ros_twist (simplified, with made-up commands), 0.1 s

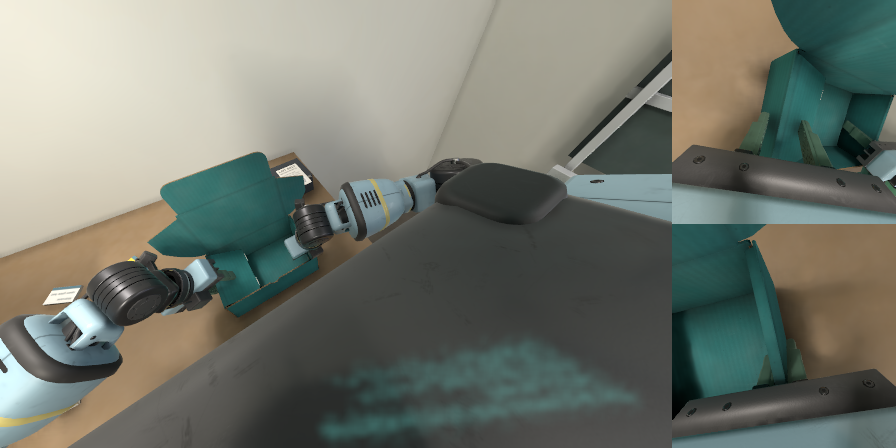R 445 -167 23, 35 -2 -94, -4 -100 0, 9. L 453 55 76, 26 -37 -89, -3 -92 38, 42. Base. Camera 126 -43 586, 48 -35 -80, -59 -81 0

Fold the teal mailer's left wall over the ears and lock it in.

right_twist: {linear: {x: 0.000, y: 0.000, z: 0.000}, angular: {x: 0.00, y: 0.00, z: 0.00}}
right_gripper: {position: 0.004}
left_twist: {linear: {x: -0.005, y: -0.004, z: -0.048}, angular: {x: 0.65, y: -0.17, z: 0.02}}
left_gripper: {position: 0.042}
cmd_vel: {linear: {x: 0.000, y: 0.000}, angular: {z: 0.00}}
